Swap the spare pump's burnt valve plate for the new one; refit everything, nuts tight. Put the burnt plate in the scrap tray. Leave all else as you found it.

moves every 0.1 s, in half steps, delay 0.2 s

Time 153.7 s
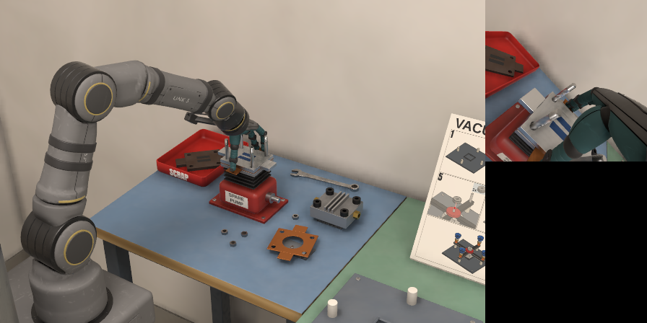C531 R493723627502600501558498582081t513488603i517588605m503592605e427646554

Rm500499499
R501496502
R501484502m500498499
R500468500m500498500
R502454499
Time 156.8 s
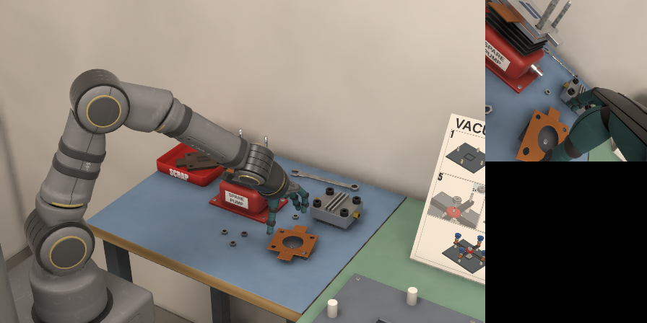C531 R512738585500600500566500575081t512489603i517590604m504590605e435647546

hold
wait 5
R498498501
hold
hold
R500500500
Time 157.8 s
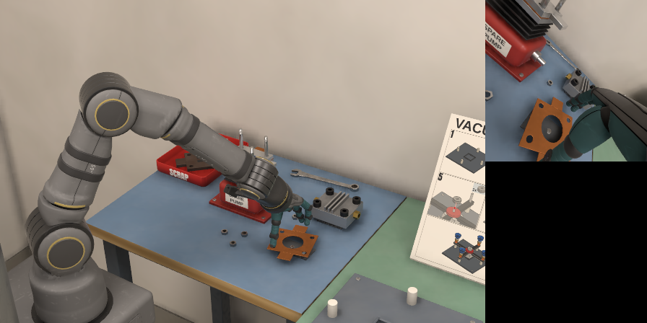C531 R513743583500600500566499575081t512489603i517590604m504590605e438648546

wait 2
Rt500502501i501495501m500511498
Ri501487503
Ri501479503m500511498
Ri502478502
Ri501478500
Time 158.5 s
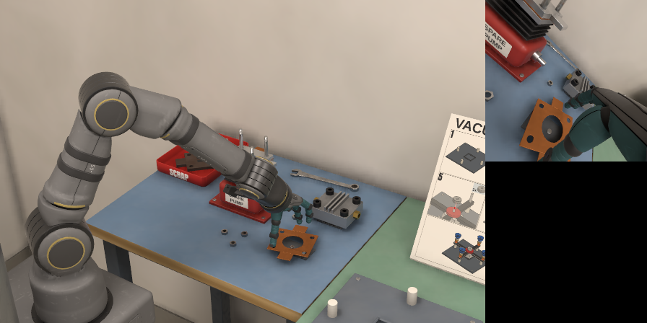C531 R513743583500600500566499575081t513491604i518581606m504599603e438648546

Ri500479497
Ri499479495
Ri498480493
Ri497481491
Ri498486492
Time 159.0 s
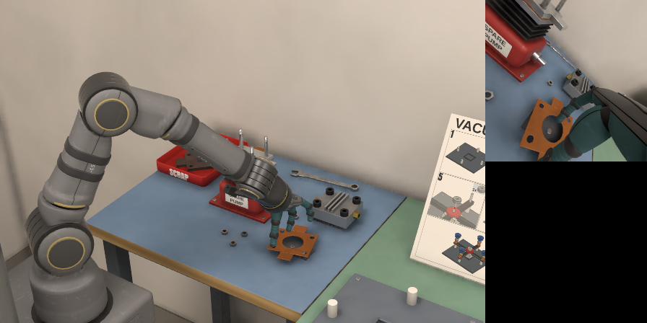C531 R513743583500600500566499575071t513491604i519547604m504602603e438648546

Ri498491493
Ri499495494
Ri500497495
Ri500498495
R502508504498502501500i500498495
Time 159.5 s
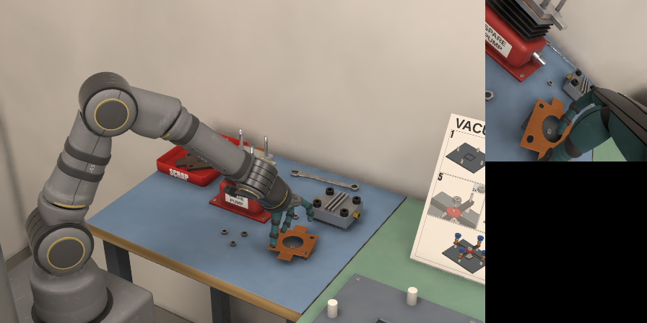C531 R513743583500600500566499575061t513492604i516528591m504602603e438648546

R505520506498504501500i500498494
R506532508498506501500i499498494
R505536506i499499494
R503534503i500499494
R501528502i500499494
R500522500i500500494
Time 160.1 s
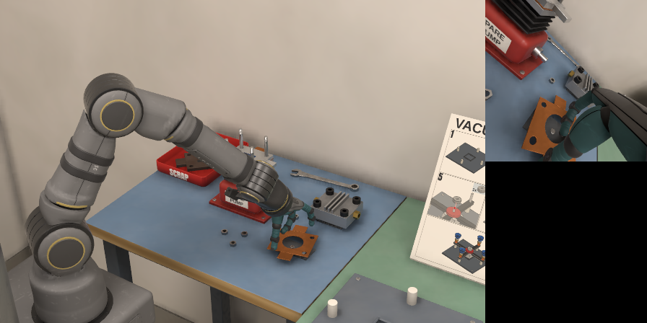C531 R514747584500600500568500574060t513492604i516525583m504602603e440649547

Ri500500494
Ri500500494
Ri500501494
Ri500501494
Ri500502495
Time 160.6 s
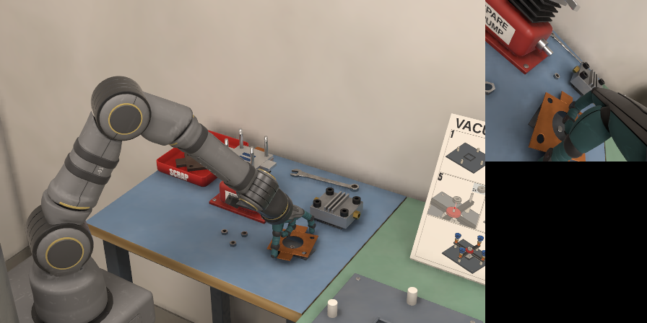C531 R514751584500600500568500573060t513492604i516525573m504602603e443651547

Rt500507501i500502495m500492502
Rt500513501i501502495m500486503
Ri501502495
Ri501503495m500492501
Rt500509498i500503495m500489500
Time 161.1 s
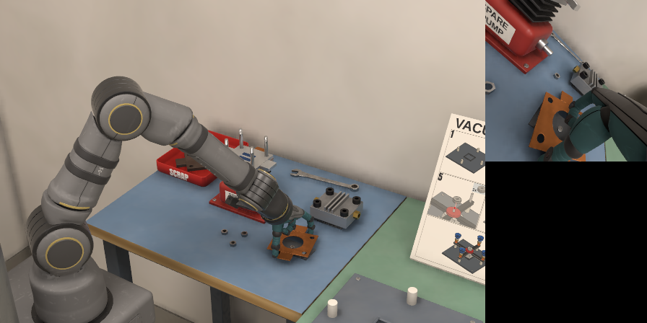C531 R514751584500600500568500573052t513497605i516527564m504596604e443651547

Rt500513498i500503496m499487501
Rt500517497i500503496
Rt499516497i501504496m500490501
Rt497514498
Rt496510500
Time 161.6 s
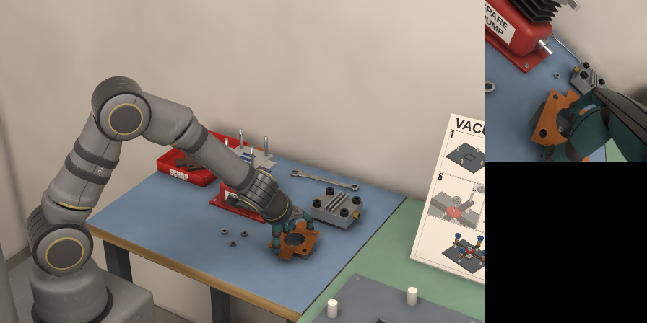C531 R514751584500600500568500573043t514505604i517532557m502590604e443651547

hold
hold
R501488502
R499472503
R494448511502502499500
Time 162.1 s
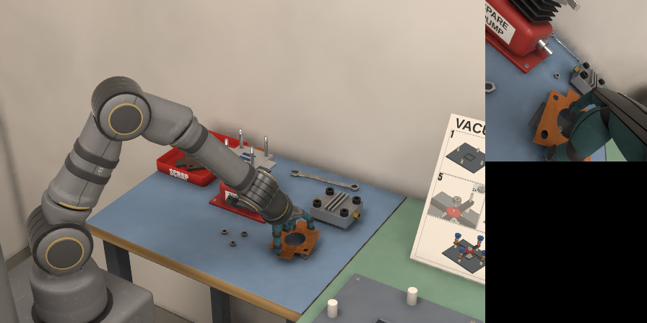C531 R514751584500600500568500573045t511505604i518535554m503591604e443651547

R488424523502504499500
R481402535500508500500
R474386545500508500500
R472378550500510500500
R471374553500510500500
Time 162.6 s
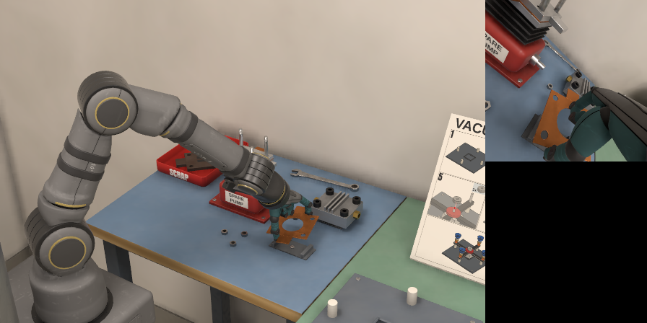C531 R512741587500600500569500572045t511505604i518535554m503591604e436648547

R471374553500512500500
R468378556499512503500
R460396571499512503500
R452420588498512501500
R442452605500510500500
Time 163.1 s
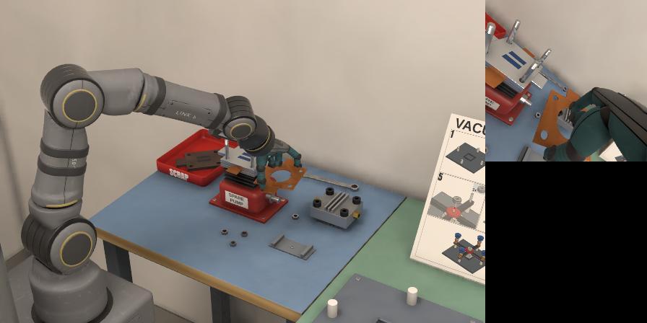C531 R507717597500600500574500567045t511505604i518535554m503591604e423643545

R436476612500510500500
R438492607500510500500
R444502595502508499500
R460510571502506499500
R474516549
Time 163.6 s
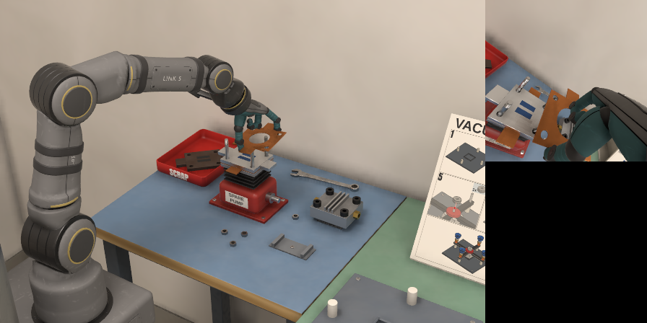C531 R496707616500600499578501562045t511505604i518535554m503591604e420643547

R487514525
hold
hold
R500500500
hold
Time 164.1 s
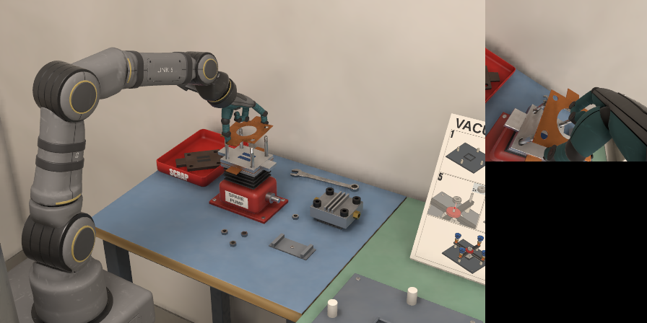C531 R490709626500600500580500560045t511505604i518535554m503591604e421644551

hold
R501498502497504512500
R501498502495504524500
R502506504495504524500
R501516502
R501522502
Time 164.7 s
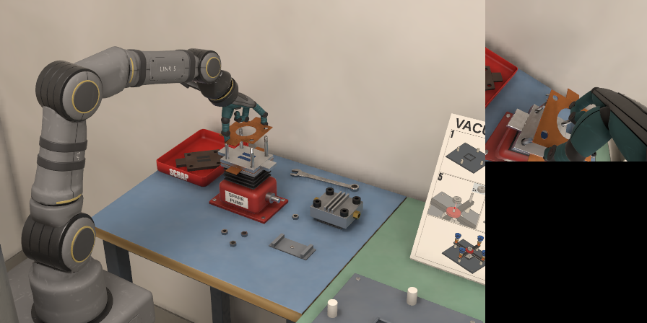C531 R490709626493600498581506559045t511505604i518535554m503591604e422644552

R500526500
R502526499
R502526499
R502526499
R500526500
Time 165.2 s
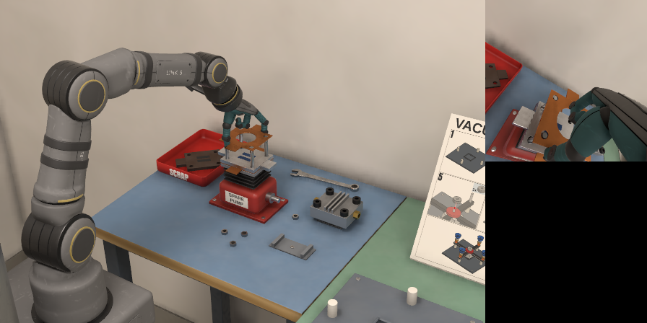C531 R490713627489599498581510558045t511505604i518535554m503591604e424645555

R500526500
R500524500
R500520500
R502516499
R502512499
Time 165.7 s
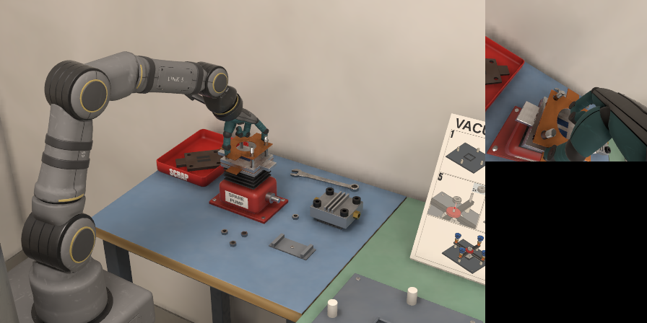C531 R490719627489599498581511558045t511505604i518535554m503591604e424646556

R502508499
hold
hold
hold
R500504500t503491500m500513498
Rt507485500m500518495
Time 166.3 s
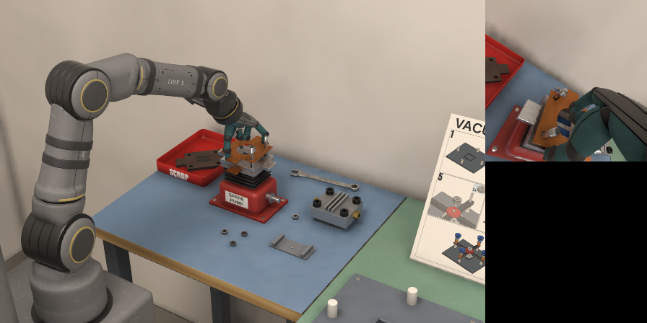C531 R490720627489599498581510558045t511505604i518535554m503590603e425646556

Rt511488500m500520492
Rt503486497m500516493
Rt497494498m500501501
Rt494499500m501494505
Rt496503501m501491506
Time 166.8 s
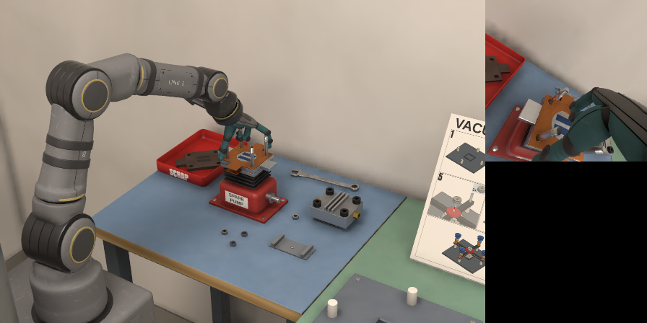C531 R490721627489599498581510558069t519491604i518535554m503610597e425646556

Rm501494503
Rt499503501
hold
hold
R500498500500506500500
R501494502500510500500
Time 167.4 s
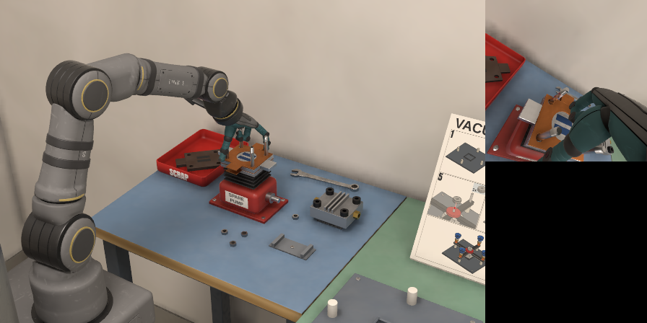C531 R490721627489599498581510558065t513491604i518535554m504603602e425646556

R501478502500510500500
R502460499
R502442499500504500500
R502434499
R500440500
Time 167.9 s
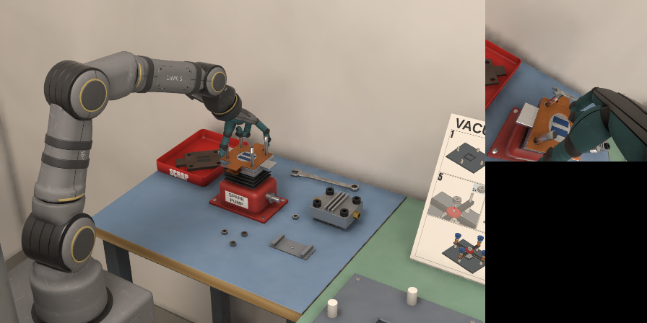C531 R490717627489599498583510554065t513492604i518535554m504603602e424646556

R500450500
R500468500
hold
hold
hold
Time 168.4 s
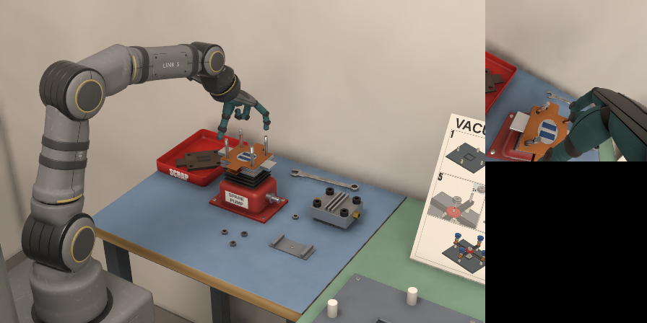C531 R490707627489599498584510554065t513492604i518535554m504603602e423645554

hold
R521496493500496500500t500504501i500497510m500480503
R546492486501492497500t500499500i500502534m500486503
R581492475501486497500t500497499i500526550m500491502
R609498464502480495500i502556539
R623520458501476493500i503552518
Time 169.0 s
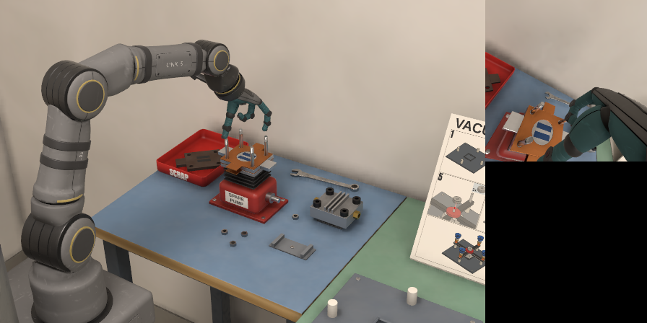C531 R493706626489599498582510556055t513492604i516531575m504589605e424645554

R627542456503474492500i499534500
R622568458503474492500
R616586461505474491500
R610598461505474491500
R604602464505474491500
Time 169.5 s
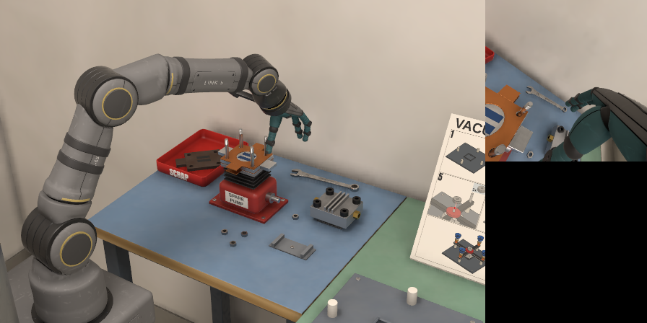C531 R516713618493600498573506568081t513489603i518589604m504590605e435650557

R596596465503476492500
R585588470503480492500
R566572477502484495500
R547554483503488497500
R526534490
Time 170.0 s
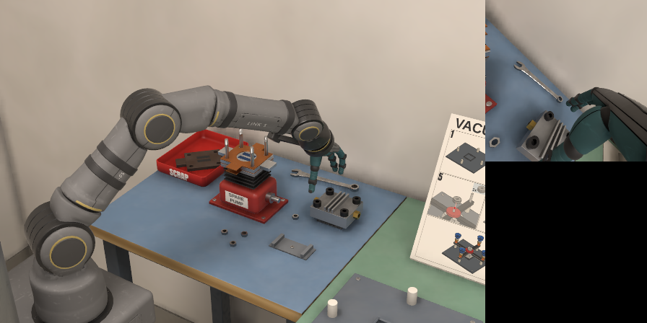C531 R536731611498600499561502579081t513489603i518590604m504590605e453662557

hold
hold
hold
hold
R501518502
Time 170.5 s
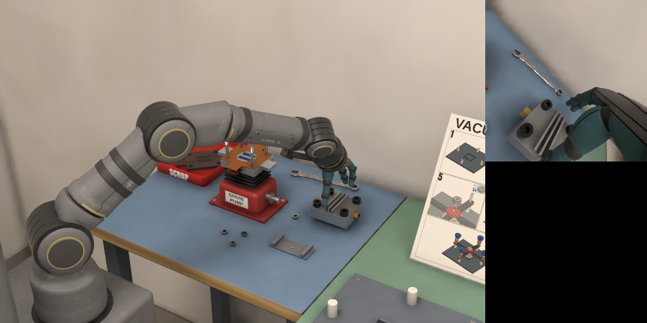C531 R540737609499600500557500582081t513489603i518590604m504590605e459668556

R503536503
R503548503
R503544503
R501530502
hold
hold
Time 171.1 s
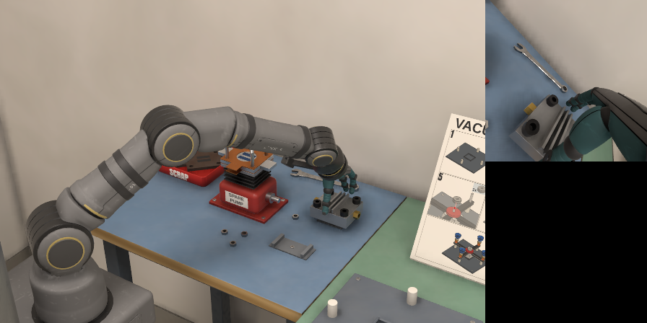C531 R541743610499600500557500582081t513489603i518590604m504590605e461670556

hold
hold
Rt500508501i500497501m500497500
R500500500499502498500t500510501i500492501m500492500
Rt500509501i500489501m500489500
Rt500502500i500494500m500495500
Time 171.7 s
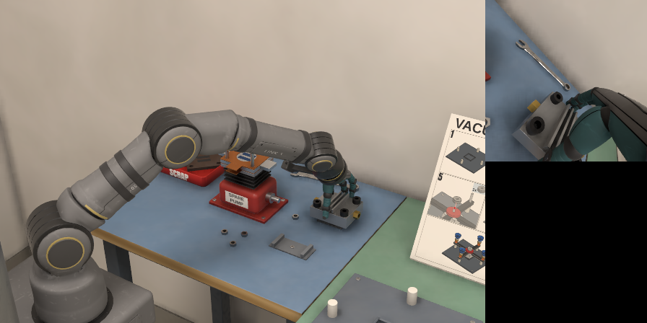C531 R541745610500600500557500582081t513493604i518588605m504588605e461671556

R500498500500500500500t500503501i500499500m499500500
Rt500517501i499492501m500497500
Rt501531499i499483502m500491500
R500496500t502537497i499477501m500488500
R500484500t502534497
R496466502t502531498i500478501
R485438507
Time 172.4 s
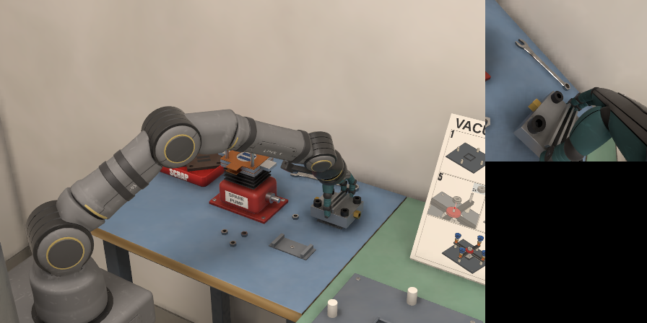C531 R541745610500600500558500581070t513500605i518582605m503582605e461670556

R470412511t501532497i499477501
R455390516t501534496i499477500m500487499
R446376518t501535496i499476500
R443370519
R441370520i500477500
